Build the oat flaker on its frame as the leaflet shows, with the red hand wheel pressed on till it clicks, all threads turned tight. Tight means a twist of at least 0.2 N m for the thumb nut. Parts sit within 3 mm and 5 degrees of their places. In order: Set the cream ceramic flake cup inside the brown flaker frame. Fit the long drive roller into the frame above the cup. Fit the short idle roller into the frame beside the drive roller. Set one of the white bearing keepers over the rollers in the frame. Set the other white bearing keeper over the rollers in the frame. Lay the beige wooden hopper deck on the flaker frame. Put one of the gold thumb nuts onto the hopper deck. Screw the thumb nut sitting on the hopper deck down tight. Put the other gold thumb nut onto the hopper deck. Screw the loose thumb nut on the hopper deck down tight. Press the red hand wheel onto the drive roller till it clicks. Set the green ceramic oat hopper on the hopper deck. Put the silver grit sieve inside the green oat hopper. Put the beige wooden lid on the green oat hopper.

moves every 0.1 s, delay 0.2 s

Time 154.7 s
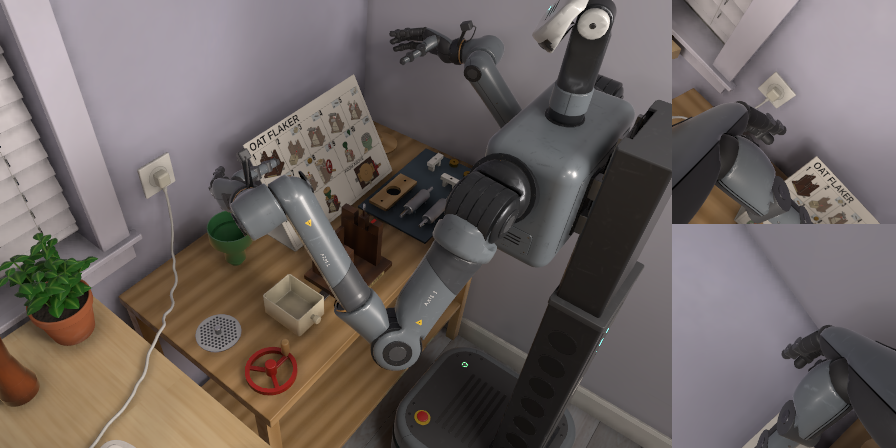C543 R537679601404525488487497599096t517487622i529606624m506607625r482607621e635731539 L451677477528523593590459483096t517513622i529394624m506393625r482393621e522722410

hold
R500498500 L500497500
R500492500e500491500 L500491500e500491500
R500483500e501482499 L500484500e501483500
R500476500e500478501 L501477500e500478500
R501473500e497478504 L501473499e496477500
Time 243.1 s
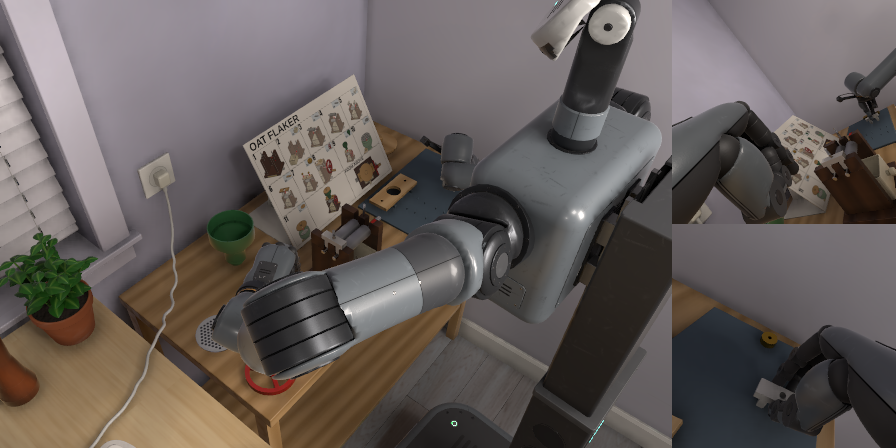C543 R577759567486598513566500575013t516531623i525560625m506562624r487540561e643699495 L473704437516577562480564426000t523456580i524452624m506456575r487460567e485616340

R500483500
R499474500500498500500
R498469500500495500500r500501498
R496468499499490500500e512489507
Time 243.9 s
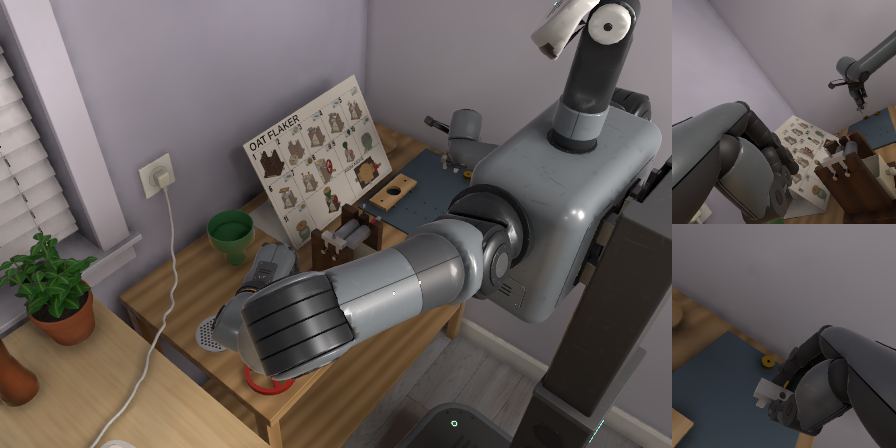C543 R574738567483598510550500587013t516531623i525560625m506562624r487542557e650693498 L473704437516577562481564426000t523456580i524452624m506456575r487460567e485616340

R492468499500481500500
R492469498500481500500
R492470497500482500500
R491473496500482500500
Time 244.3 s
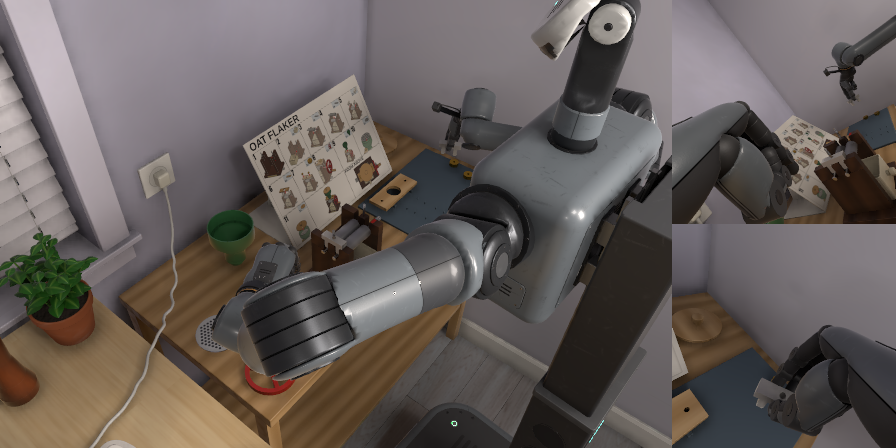C543 R571724566481598504523500597013t516531623i525560625m506562624r487542557e657686502 L473704437516577562481564426000t523456580i524452624m506456575r487460567e485616340

R490476495499481500500
R490478493499481500500
R490480492500482500500e508485506
R489483491500482500500e507485506
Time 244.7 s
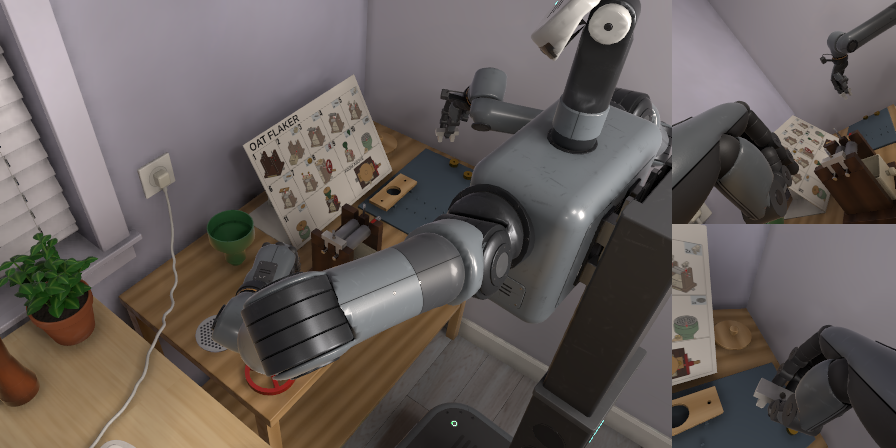C543 R567713564481598498495501600013t516531623i525560625m506562624r487542556e660680504 L473704437516577562480564426000t523456580i524452624m506456575r487460567e485616340

R488485490500481500500e505487506
R487487489500481501500
R487489488499482501500
R487490487499482500500
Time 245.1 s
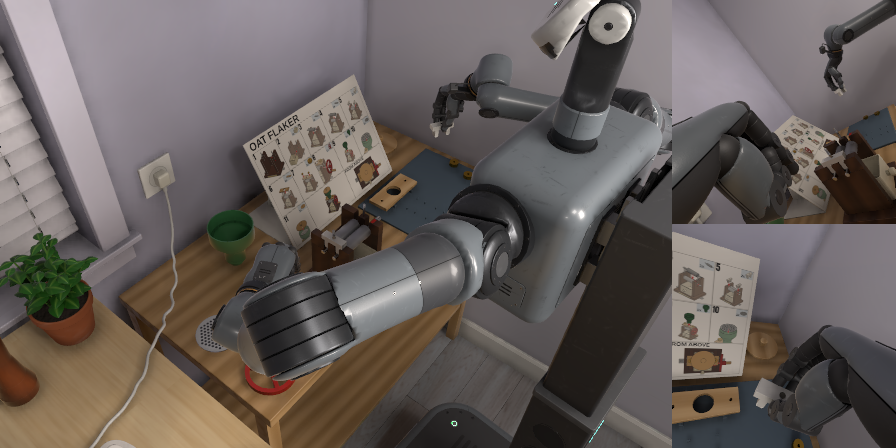C543 R561706559482598493467501594013t516531623i525560625m506562624r487542556e662674507 L473704437516577562481564426000t523456580i524452624m506456575r487460567e485616340

R486491486500481500500t503513496r500501500
R486493485500481500500
R486494485500482500500
R485495484500482500500
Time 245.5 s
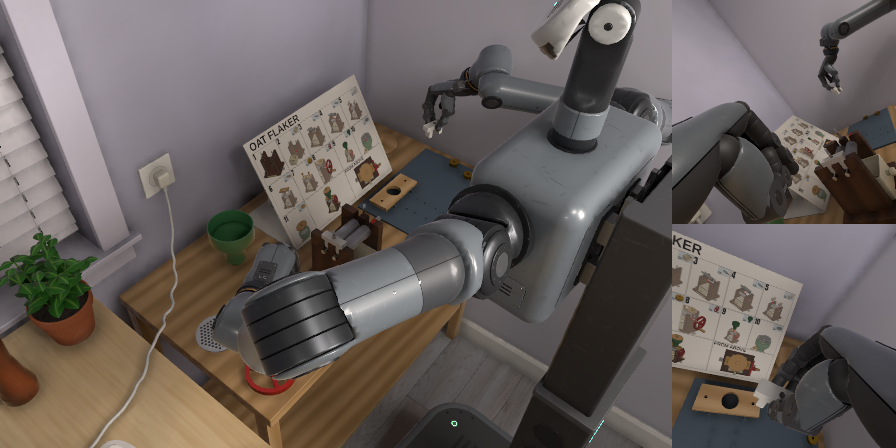C543 R555703553485598488442501581013t517531623i525561625m506562624r486543556e662670510 L473704437516577562480564426000t523456580i524452624m506456575r487460567e485616340

R485496483499482500500
R485497483499481501500
R484498483500481501500
R484500482500482500500
